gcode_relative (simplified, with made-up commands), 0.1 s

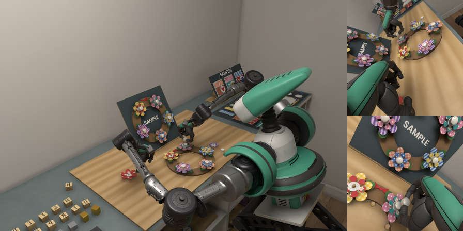R 523 36 61, 0 -1 -100, 100 -10 0, 6, tips 17 31 106, 18 61 108, 6 43 69, -10 41 61, -21 40 55. L 483 346 95, 0 -2 -100, -26 97 -2, 29, tips 16 -17 107, 16 -76 107, 7 -44 74, -9 -40 66, -21 -39 59. Base. Camera -261 983 829, 60 -66 -45, -75 -67 -2

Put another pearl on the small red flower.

T1 G91 G1 X-1.0 Y21.9 Z-0.2 A0.2 B0.1 C-2.0 S3.6
T2 G91 G1 X0.0 Y0.0 Z0.0 A0.0 B0.0 C0.0 S28.2
